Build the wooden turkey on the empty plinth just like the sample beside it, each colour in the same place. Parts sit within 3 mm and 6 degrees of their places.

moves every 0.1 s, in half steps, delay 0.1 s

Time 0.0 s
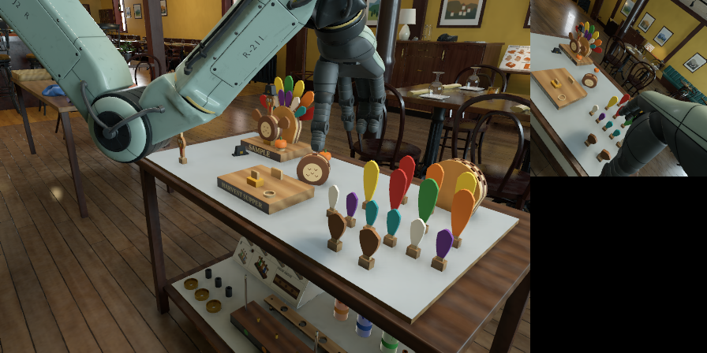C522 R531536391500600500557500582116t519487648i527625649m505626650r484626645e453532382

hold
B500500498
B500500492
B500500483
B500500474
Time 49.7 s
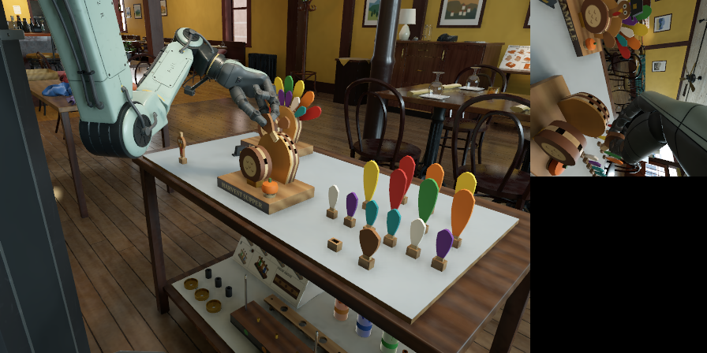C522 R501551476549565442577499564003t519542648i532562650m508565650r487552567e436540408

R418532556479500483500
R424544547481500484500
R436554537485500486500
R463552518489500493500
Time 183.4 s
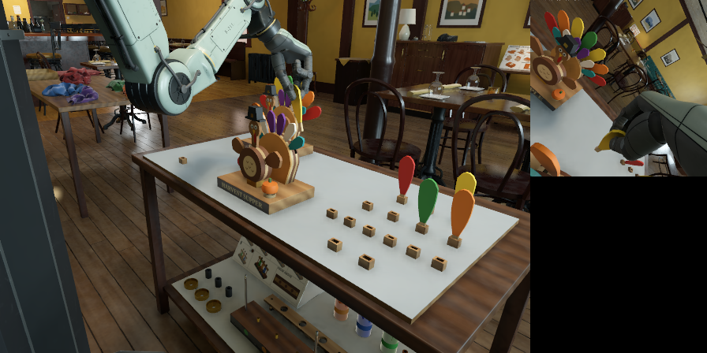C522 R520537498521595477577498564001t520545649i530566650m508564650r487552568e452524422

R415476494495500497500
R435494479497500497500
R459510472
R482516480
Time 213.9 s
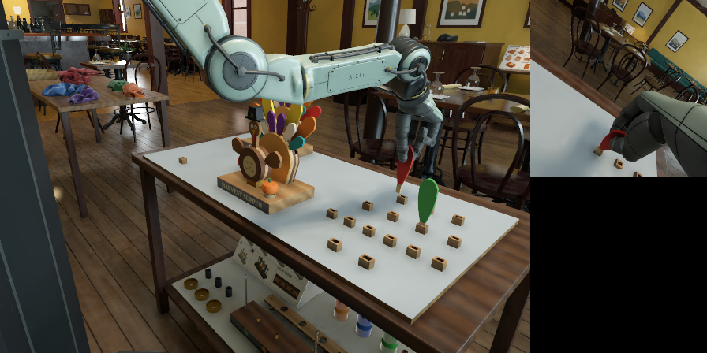C522 R587567457496600505576500565001t520545648i530566649m509564650r487549571e488514405

R459486491528502523500
R457490490527500525500i499491497r500501498
R457490490527500525500
R455492492527500525500
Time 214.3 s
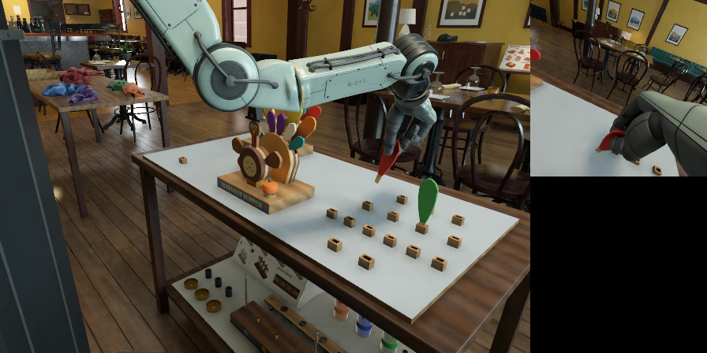C522 R578563456481595524577499564001t520545648i531566649m509564650r487550568e485517399

R455490492528500523500
R457490490528502523500
R455492490527502525500
R455492490527500525500
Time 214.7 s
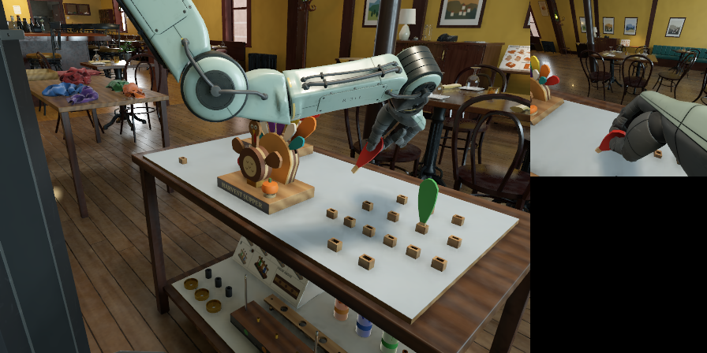C522 R567560455466583544577499563001t520545648i531566650m509565650r487551568e481520394

R455492492528500523500
R456492494528500523500
R455494492527500525500
R452494487524500522500
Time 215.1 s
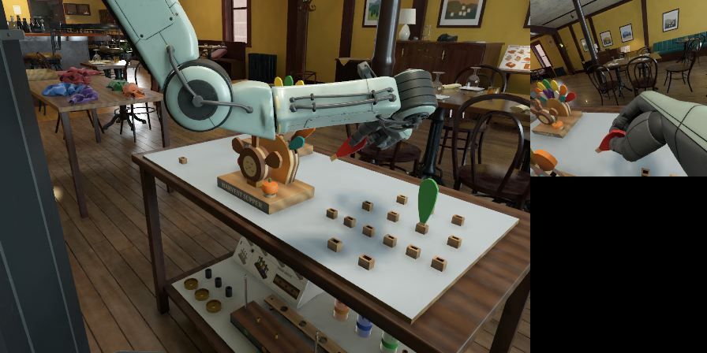C522 R556558454453565560578499563001t520545648i531566650m509565650r487551568e476522390

R447496480520500519500
R445498480517500514500
R447504482
R459506491503500503500
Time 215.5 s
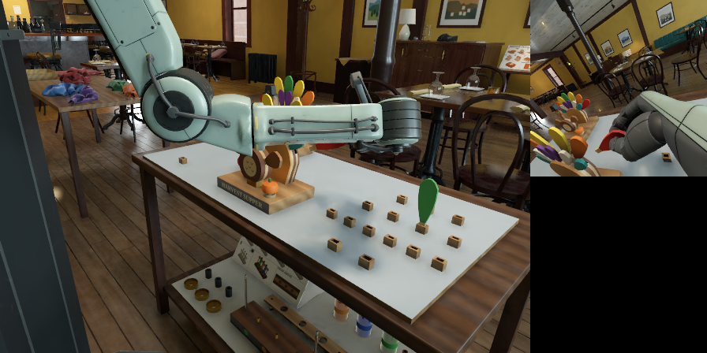C522 R544556451445547569578500562001t520545648i531566650m509565650r487551568e467526388

R477506503
R490506506
hold
hold
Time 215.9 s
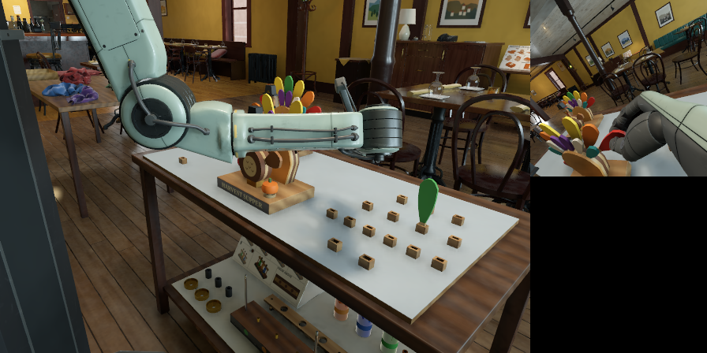C522 R538557450445546570579500562001t520545648i531566650m509565650r487551568e461528387

hold
hold
R499502504500496498500
R497504505503494495500
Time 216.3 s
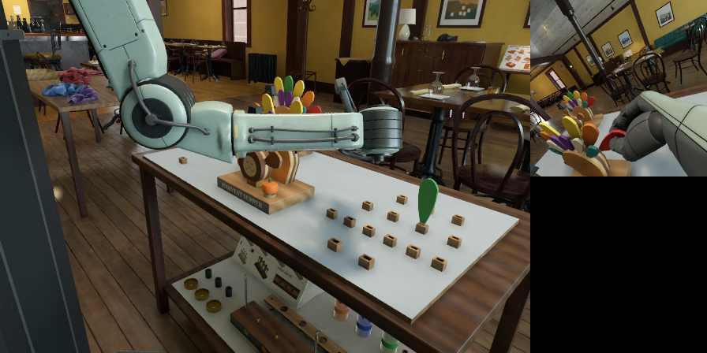C522 R538557450445546570578500562001t520545648i531566650m509565650r487551568e462528387

R494504507
R494504507
R494504507
R495504505
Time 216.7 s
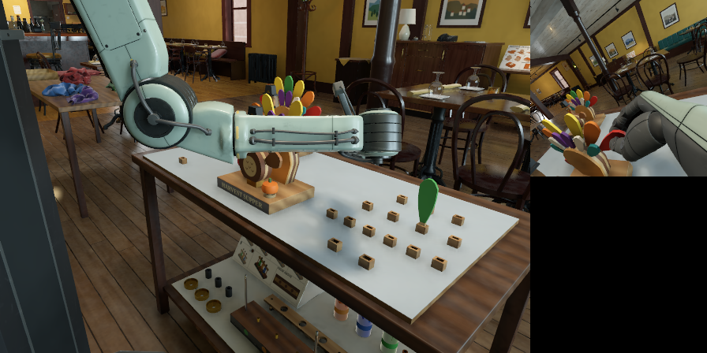C522 R537558452444546569577497564001t520545648i531566650m509565650r487551568e462528388

R495504505
R494504507
R494504507
R494504507
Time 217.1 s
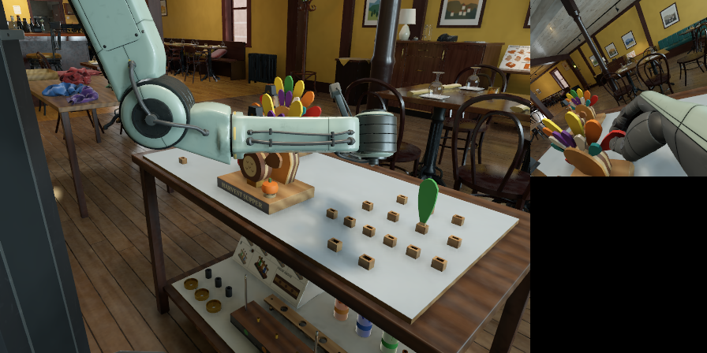C522 R536559453444546569577497564001t520545648i531566650m509565650r487551568e461528388

R494504507
R495504505
R495504505
R494504507
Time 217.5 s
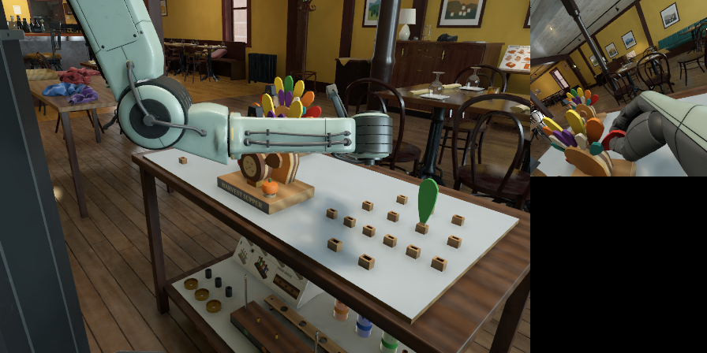C522 R535560455444546569577497564001t520545648i531566650m509565650r487551568e460528388

R494504507
R495504505
hold
hold
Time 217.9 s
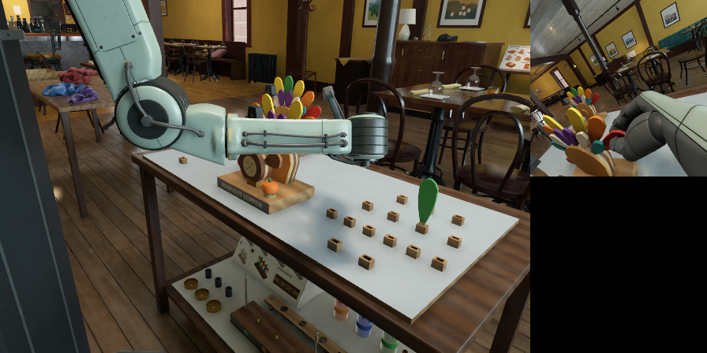C522 R533561456444546569577497564001t520545648i531566650m509565650r487551568e459529388

Rt501513496i498493498m499492497r500501500
Rt500504499i499498499m500497499
Rt500499500i500501500m500500499r500499500
R500500500m500501500r500499500
Ri500501500m500501500
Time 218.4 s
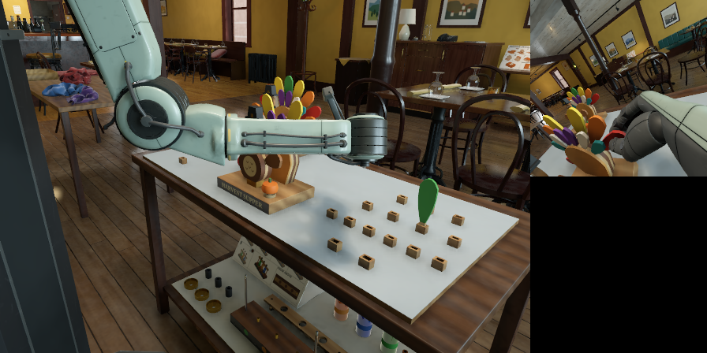C522 R533561456444546569577497564004t520543649i531567650m509565650r487551568e459529388

Rt500500499i500501500m500501500
Rt500498500i500503500m500503500
R502498498t500493500i500507500m500509499r500499503
R506494493t500490500i500509500m499511499r500499506
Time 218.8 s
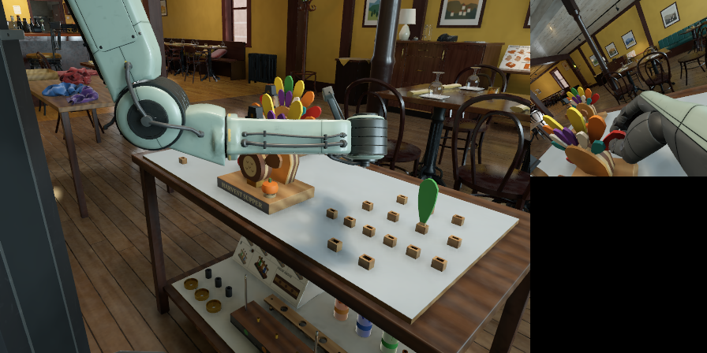C522 R533561456444546569577497564008t520542648i531569650m509568650r487551568e459529388

R512490484t500493500m499508500r500499506
R525482471t500498500r500499507
R536472459r500499506
R545464444
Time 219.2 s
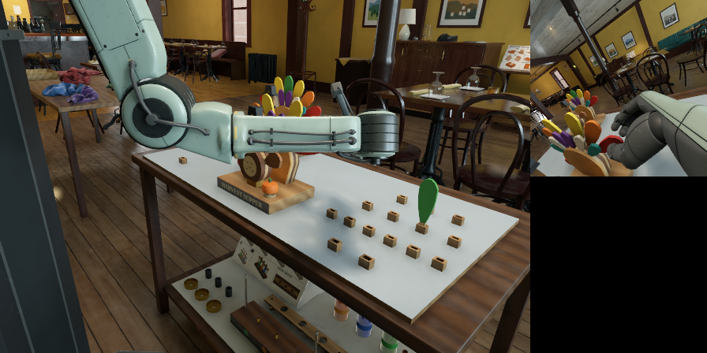C522 R538558451444546569577497564024t520534648i531577650m508578650r487549576e461528388

R550460439498500500500r500500502
R553466444493500494500
R551478454488498489500
R546492467481498485500
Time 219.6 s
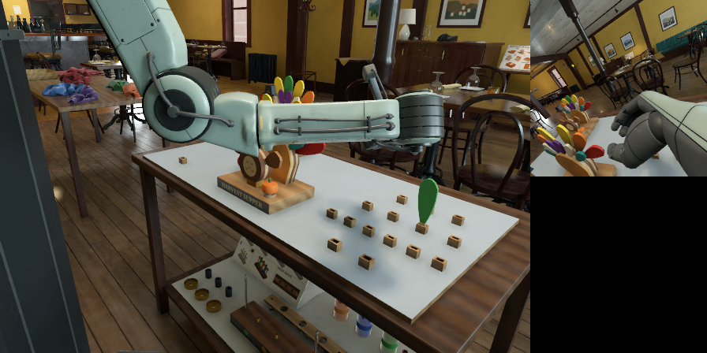C522 R549550438446550568577497564024t520535648i531577650m508578650r487548579e471524384

R544502479474500480500
R542506485470502477500
R544506485471500475500
R542508485470500477500
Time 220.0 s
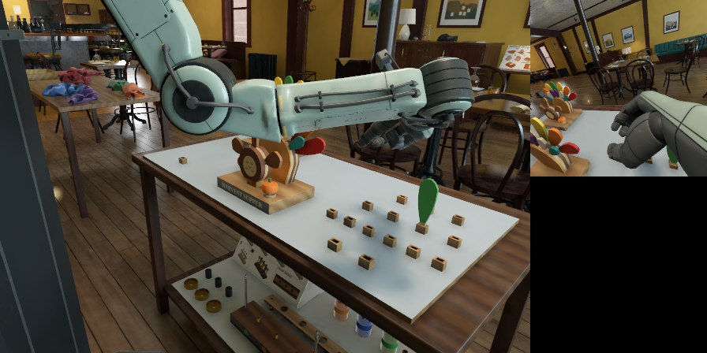C522 R559552433455570556576498564024t520535648i531577650m508578650r487548579e478521383

R542510485470500477500
R542510485473500475500
R542510485473500475500
R540510486470500477500
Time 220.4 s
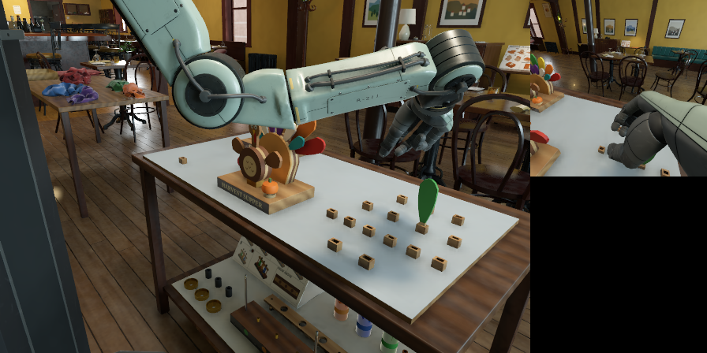C522 R570555429469587539576498565024t520535648i531577650m508578650r487548579e482519385

R542510487470502477500
R542510487471500475500
R540512484471500475500
R538514486472500477500
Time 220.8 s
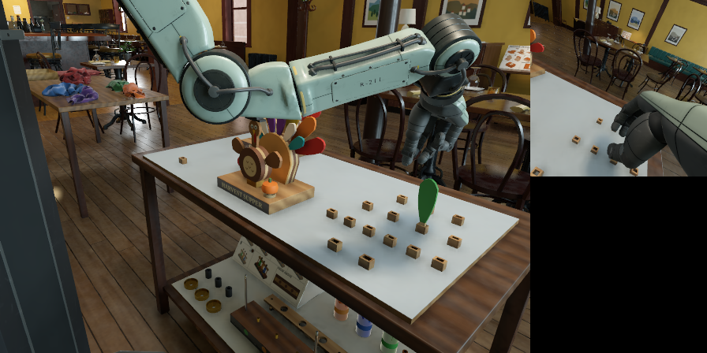C522 R580558424486597517576499565024t520535648i531577650m508578650r487548579e484518388

R533518489476500480500
R525530491483500486500
R515544495490500490500
R507552497495500495500
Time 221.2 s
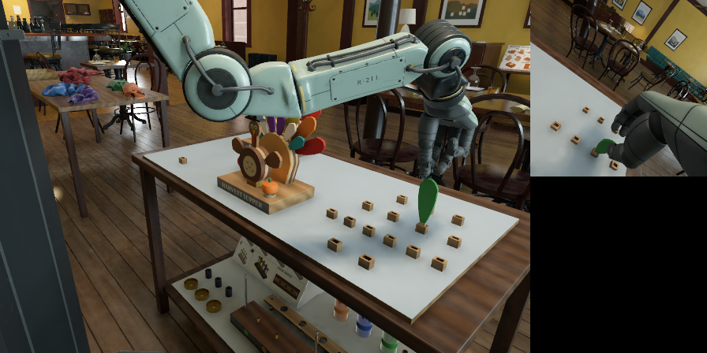C522 R587563421498600502576500565024t520535648i531577650m508578650r487548579e484518390

R500552498
R498542500
R498526500
R500512500
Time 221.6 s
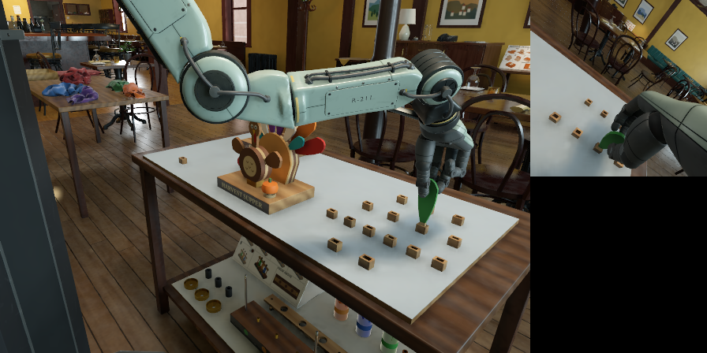C522 R588573421499600500576500565024t520535648i531577650m508578650r487548579e483519390

hold
hold
hold
Rt499502500i500497500m500497500
Rt499504500i500495500m500495500
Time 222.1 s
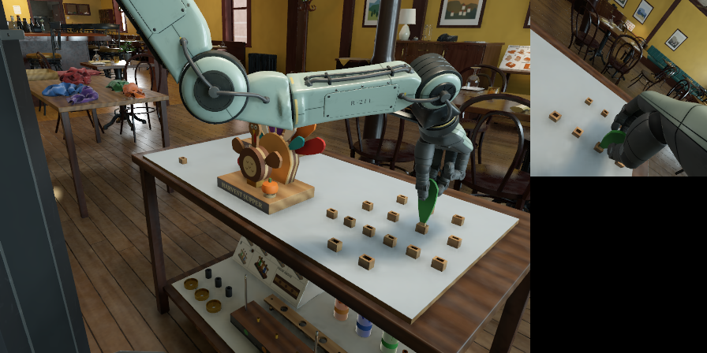C522 R588574421500600500576500565024t520535648i531577650m508578650r487548579e483519390

Rt500504500i500495500m500495500
Rt500504500i500495500m500495500
Rt500503500i500495500m500495500
Rt500503500i500495500m500495500
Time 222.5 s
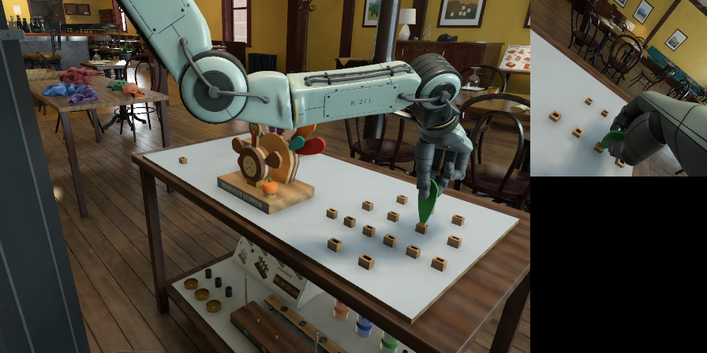C522 R588574421500600500576500565012t519540648i531571650m508571650r487548579e483519390

Rt500503500i500494500m500495500
Rt500504500i500494500m500495500
Ri499495500m500495500
Rt500503499i499498499m500499499
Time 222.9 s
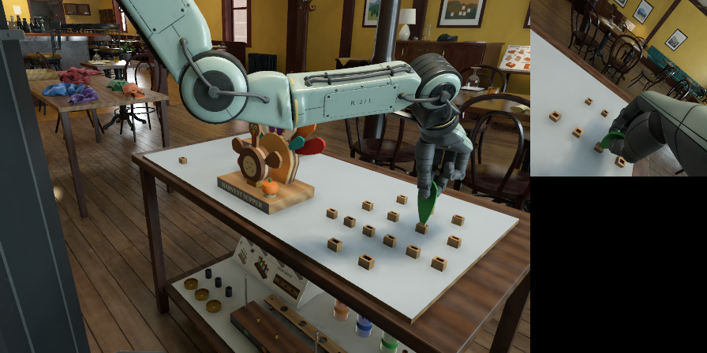C522 R588574421500600500576500565004t520542649i532565651m508565650r487548579e483519390

Rt501511496i498495497m500496497r500500498
Rt502518493i498492496m499494495r500500496
R500494500t502518494m499492496
R500484500i498491496r500500497
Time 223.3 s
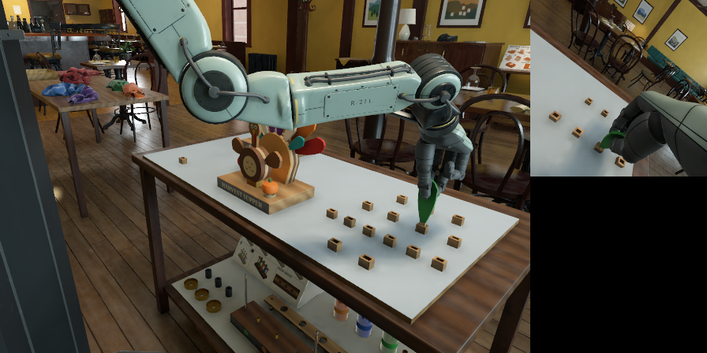C522 R588574421500600500576500565001t519544648i531564650m508565649r487549576e483519390

R497472505r500500497
R492460517498500500500r500500497
R482458535498498502500i498491497r500501497
R471460559498496502500r500501497
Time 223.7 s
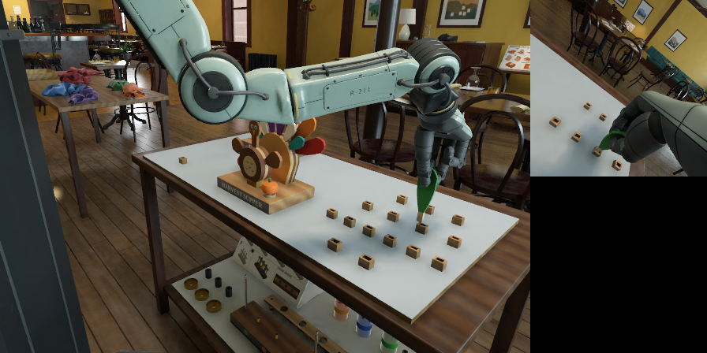C522 R586567423500600499576500565001t519545648i531564650m508565649r487549573e482519391

R461464575496496501500
R451466583495496503500r500501497
R447468582
R446468578498498502500
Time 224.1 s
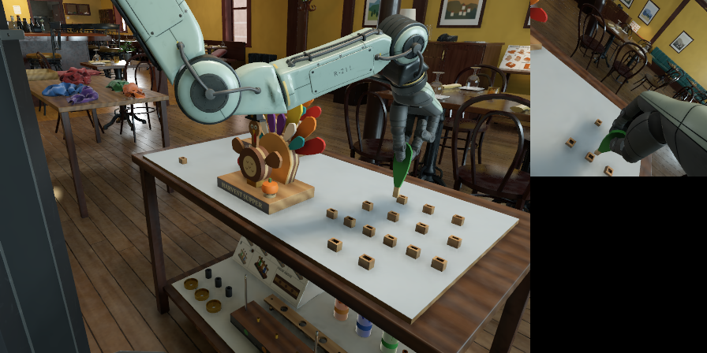C522 R577559440499600496574503567001t519545648i531564650m508565649r487550569e478521397

R442468575r500502499
R439468572498498502500
R433466569
R430464566500500500500
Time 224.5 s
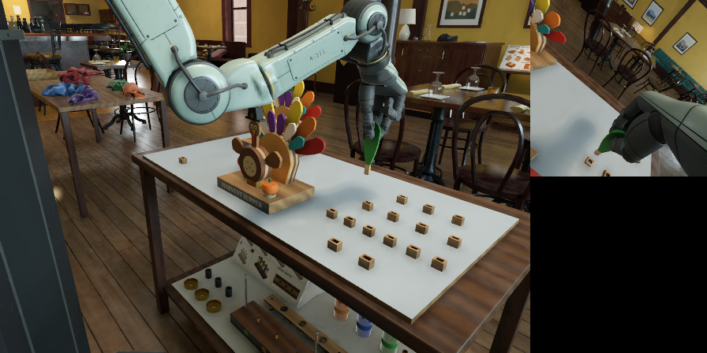C522 R564552457499600494573505568001t519545648i531564650m508565649r487552568e472523403

R426464564
R423462559500502500500
R423464553500502498500
R422464548502502498500
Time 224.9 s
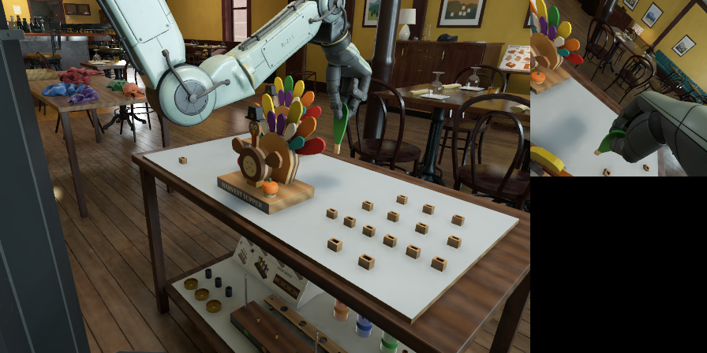C522 R547543471500600494574504567001t519545648i531564650m508565649r487552568e465524407

R421462544504504501500
R415462541504504501500
R415462534504504499500
R415466524504504499500
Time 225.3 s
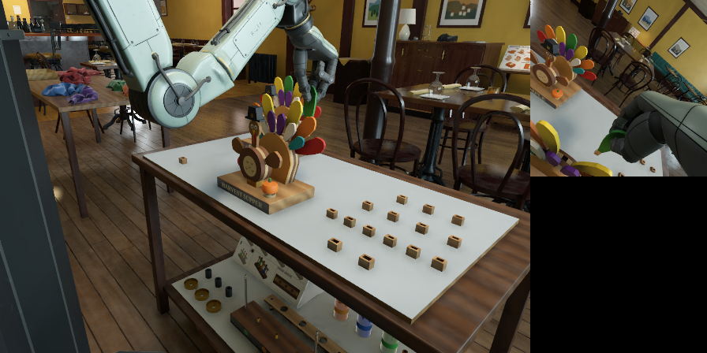C522 R528535480502600497576501565001t519545648i531564650m508565649r487552568e458526410

R426478512504504501500
R444494502503502503500
R466508497
R486514497
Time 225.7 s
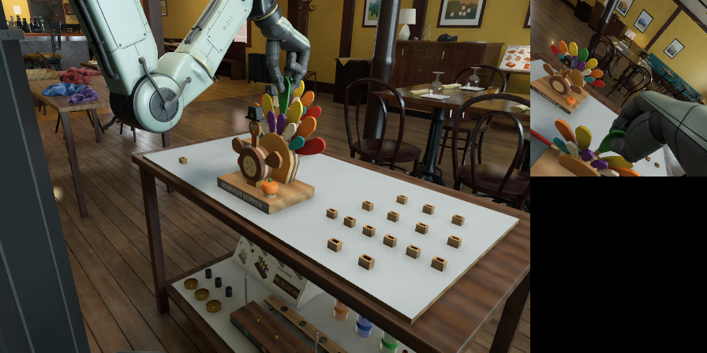C522 R514531483502600500578498563001t519545648i531564650m508565649r487552568e450528409

R497512497
hold
hold
hold
R502502500502500498500
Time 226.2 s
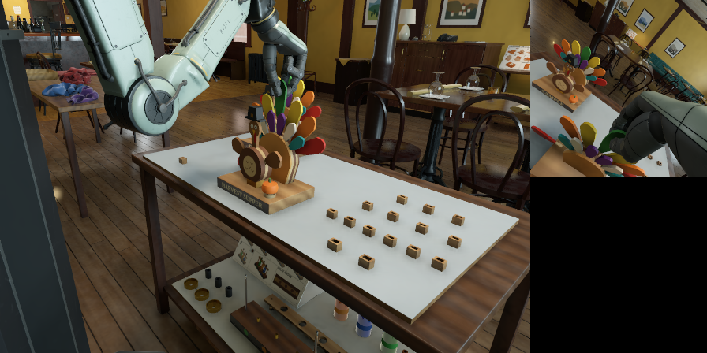C522 R512533482501600500578499563001t519545648i531564650m508565649r487552568e448529407

R502506500505500495500
R500510498506500493500
R498510498
R500510500
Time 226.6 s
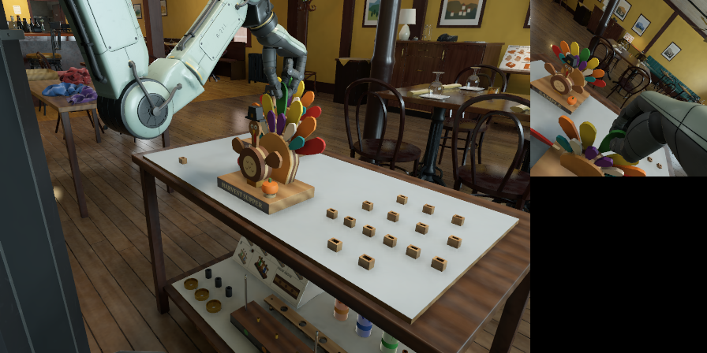C522 R513535482505600503577495563001t519545648i531564650m508565649r487552568e446530404

R500512500
R500512500
R500510500
R500508500
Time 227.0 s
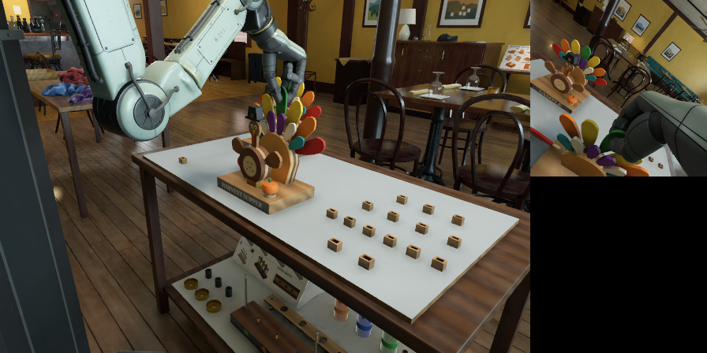C522 R513537482505600503577495563001t519545648i531564650m508565649r487552568e445530403

R500508498
R500510498
R500512500
R500510500
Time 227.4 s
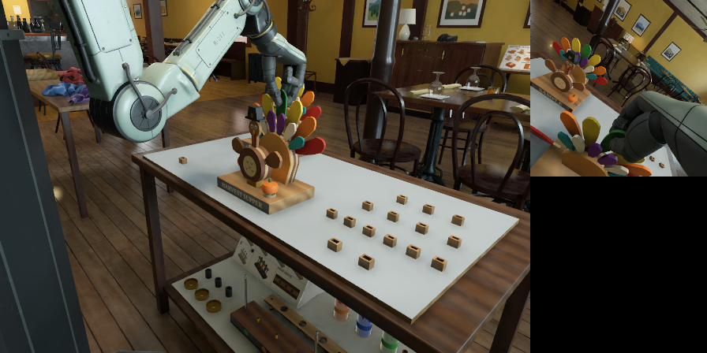C522 R513539482505600503577494563001t519545648i531564650m508565649r487552568e444531402

R500510500
R500508500
hold
hold
R505502503
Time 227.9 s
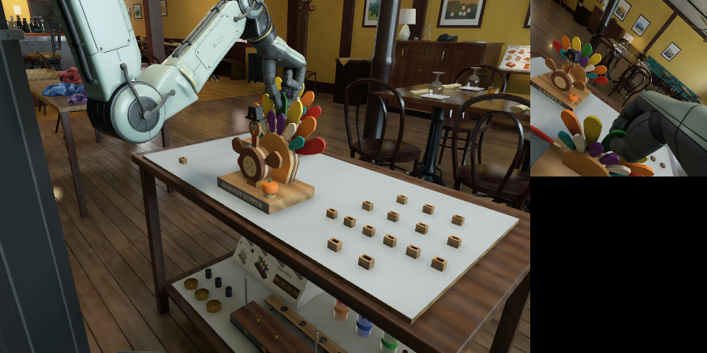C522 R513541482505600503577494563001t519545648i531564650m508565649r487552568e444531401

R508502508
R510502510
R510502508
R507502506
